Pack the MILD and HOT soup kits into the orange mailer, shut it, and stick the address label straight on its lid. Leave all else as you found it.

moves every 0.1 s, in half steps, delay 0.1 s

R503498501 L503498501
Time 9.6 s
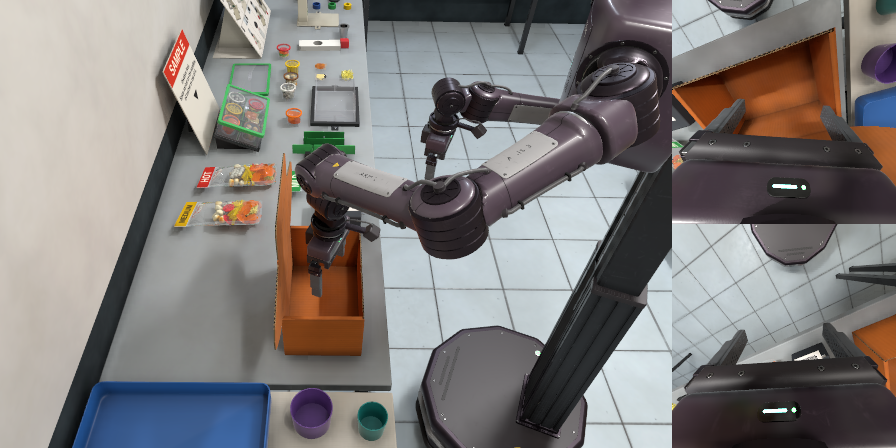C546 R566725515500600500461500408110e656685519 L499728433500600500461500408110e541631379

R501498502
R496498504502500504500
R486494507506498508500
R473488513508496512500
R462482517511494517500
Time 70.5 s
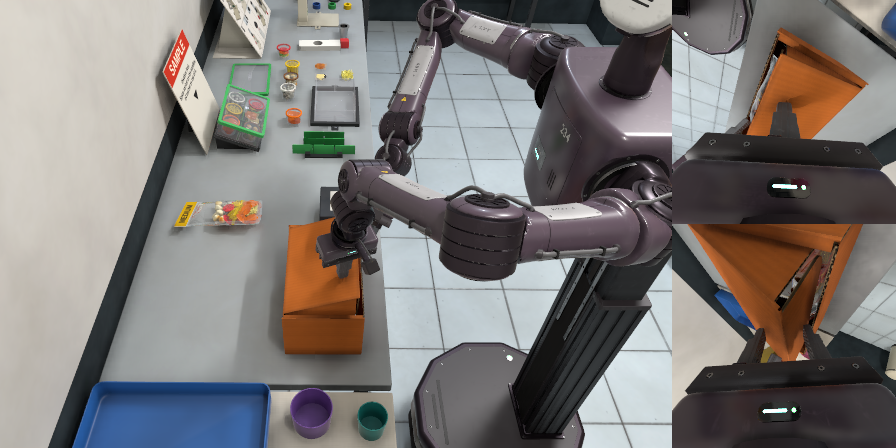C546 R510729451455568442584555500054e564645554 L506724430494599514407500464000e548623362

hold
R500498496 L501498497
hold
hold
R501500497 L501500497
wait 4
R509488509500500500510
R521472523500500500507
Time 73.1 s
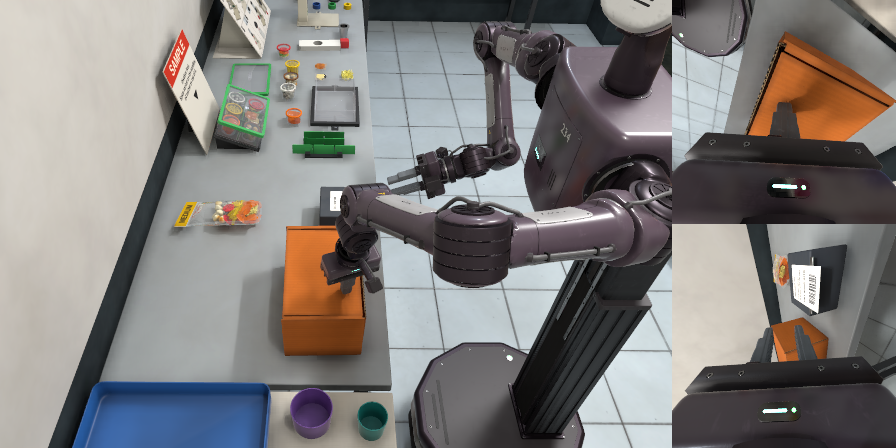C546 R539733510404528492529596497030e604666570 L509737430494599514407499463000e546629364

R514508524504508513500e550530493 L501466462
R513504518504506512500e538518495 L501440439
R510502511503504505500e522510496 L504426427
R506500504501502502500e510506497 L505430428
L504442440
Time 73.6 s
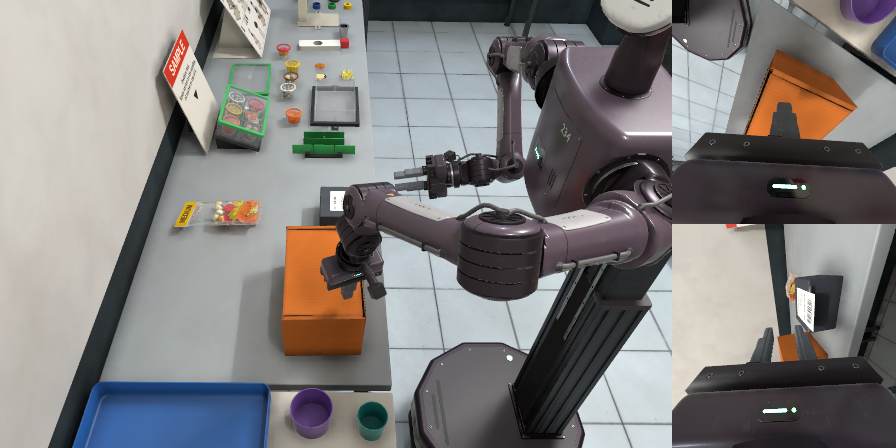C546 R542735517402517500517598500030e615673568 L509725417494599514407499463000e552622353

L501454453
R500500500 L501466466
L503476479
L503486487
L502494495
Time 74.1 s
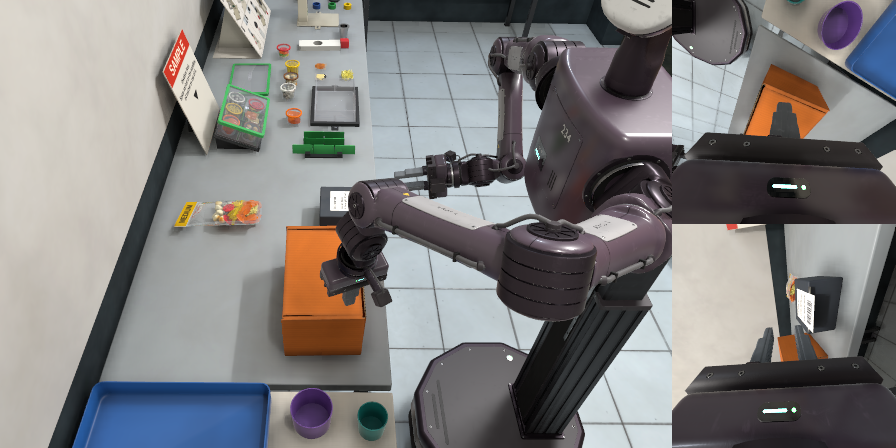C546 R542736517401517500517599499030e615673568 L509714405494599514407500463000e560617344

hold
hold
R494518496
R484540495e510532484
R468562494503500501500e520550472
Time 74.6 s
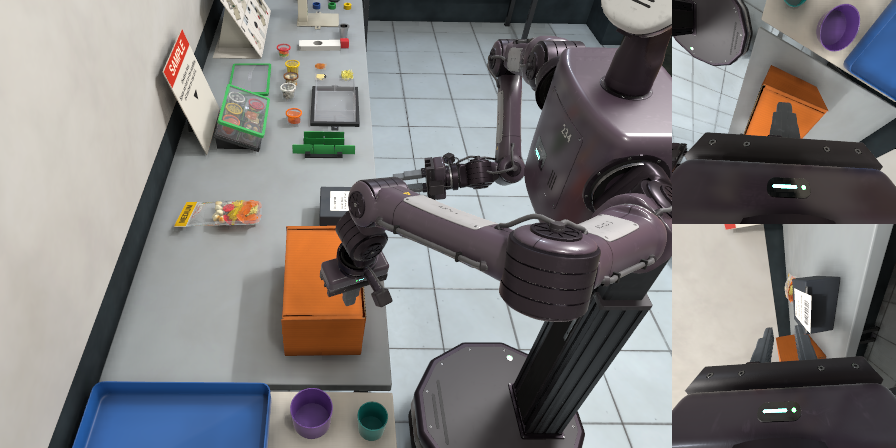C546 R541739517401517500517599499030e615674567 L509713405494599514407500463000e561617343

R455574495e519556466
R450554498e505542473
R450526498
R457508499
R473502500
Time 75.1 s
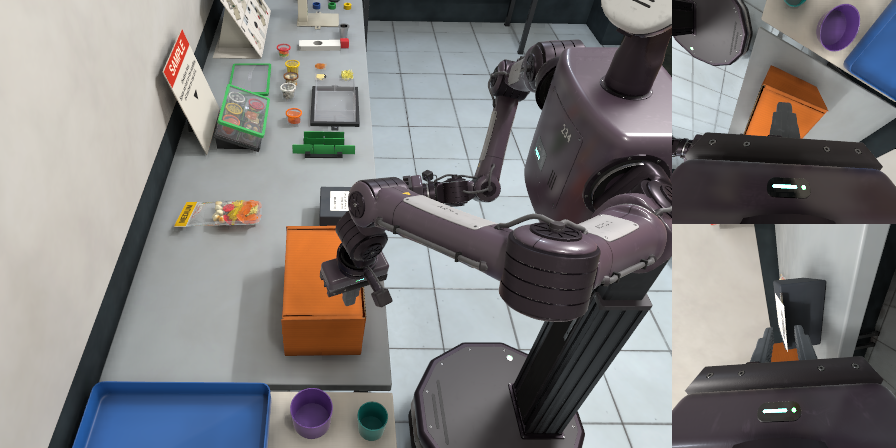C546 R528752516401516501516599500030e617686560 L509713405494599514407500463000e561617343

R488500499 L504498498
hold
hold
R502498499500502500470
hold
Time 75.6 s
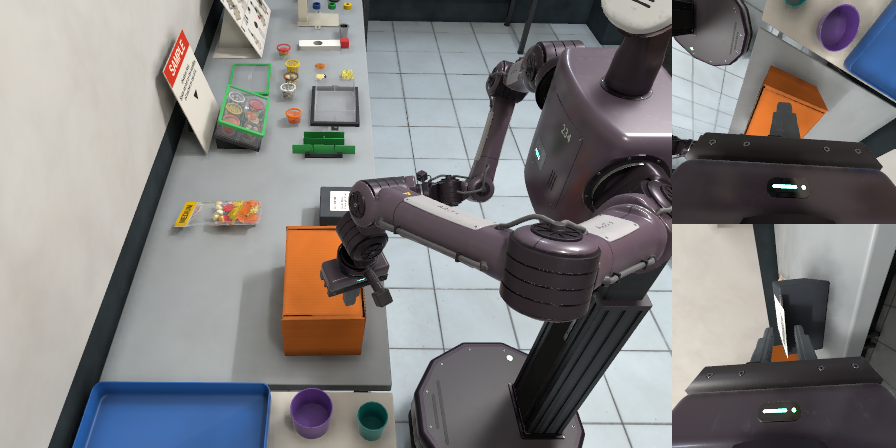C546 R525752516401517501517599500030e616687560 L509713404494599514407500463000e561617343

R502498499500500500500
hold
hold
hold
hold
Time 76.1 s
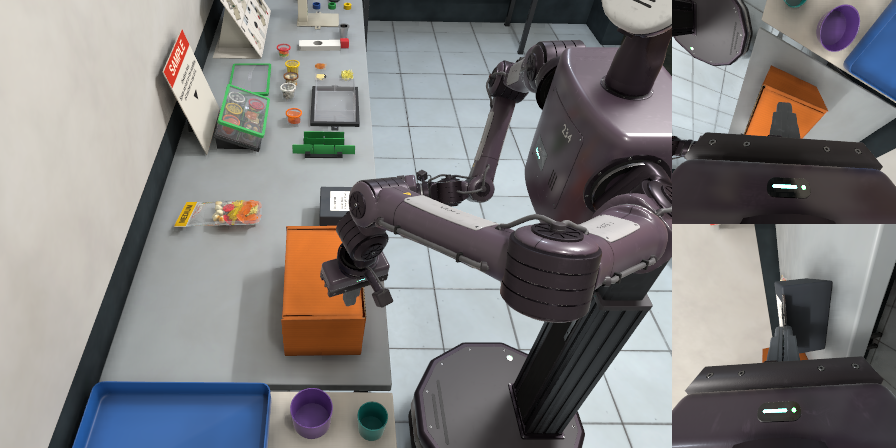C546 R525752516401516501516599500000e616687560 L509713404494599514407500463000e561617343

hold
R506496499500500496500
R511484499501498493500
R515464499
R520448499
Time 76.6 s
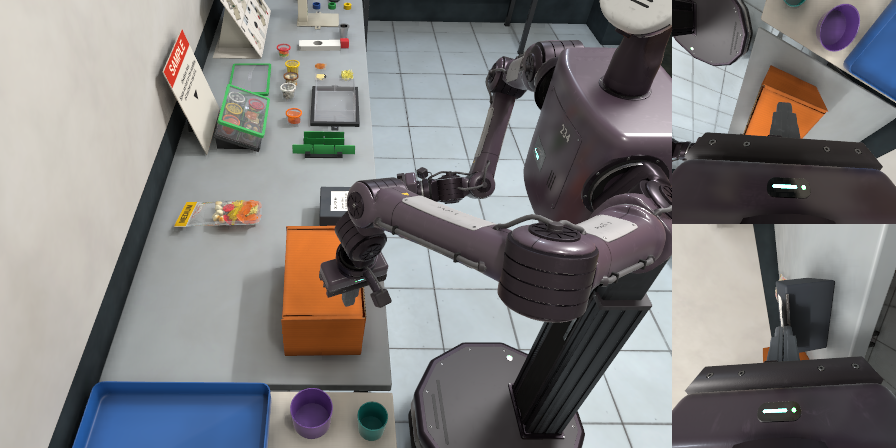C546 R526749517402519500519598500000e616684561 L509713404494599514407500463000e561617343

R522428500
R523412497
R521400488
R513398471
R497422439500500500500
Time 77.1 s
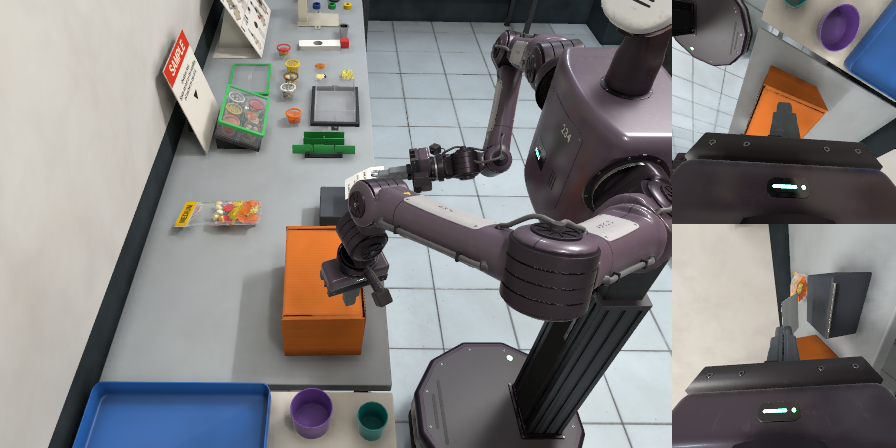C546 R531726515402519500519598500000e617670569 L509713405494599514407500463000e561617343

R480452410499500498500 L500498500
R469474393499498498500e484596450 L492498515
R464488388e478608433 L481498534
R463494389499498498500e482610415 L464496563
R465494390501498497500e493604401 L452496587500498500500
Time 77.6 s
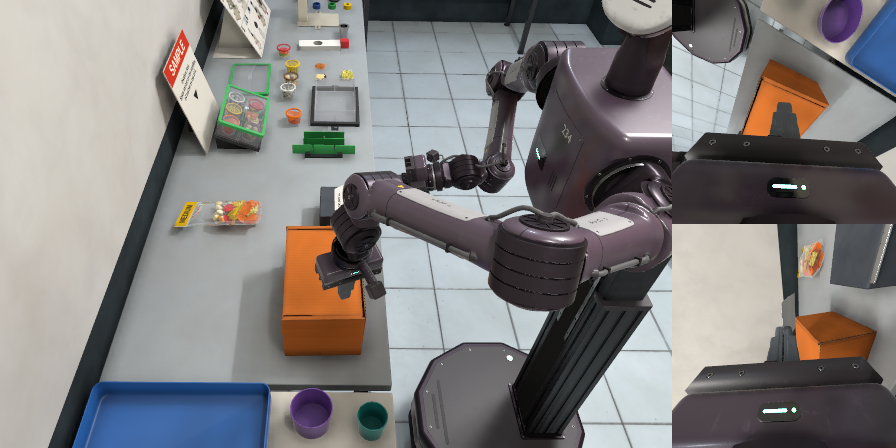C546 R523717488402521500521598500000e614687560 L506713410494599514407500463000e558617347

R466494392501498497500 L450494596
R466496392499498498500 L451494594
R468494395499498498500 L457494580500498500500
R471494401500498496500e486546391 L464496567
R474496412e492532403 L470496553
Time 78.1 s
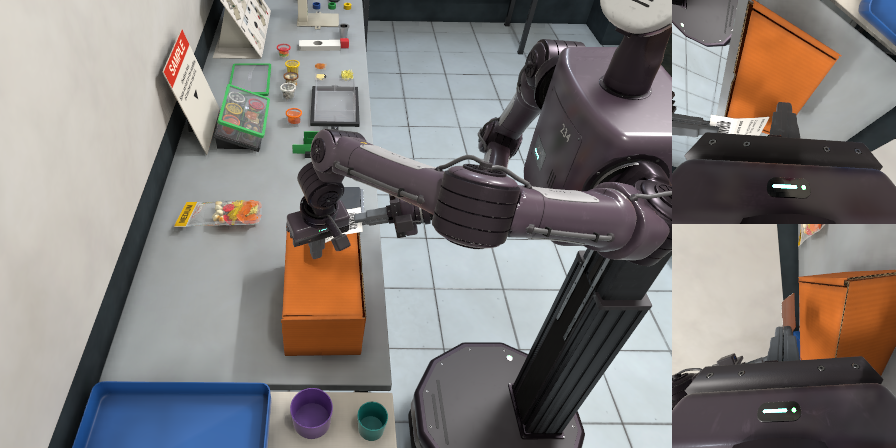C546 R513716459403524498524597501000e609710530 L492712435495599514408501461000e546619371

R478500428499498498500e483518426 L479496539
R481506449 L487496527
R481512467 L493498517
R486514485 L497498508
R494510496
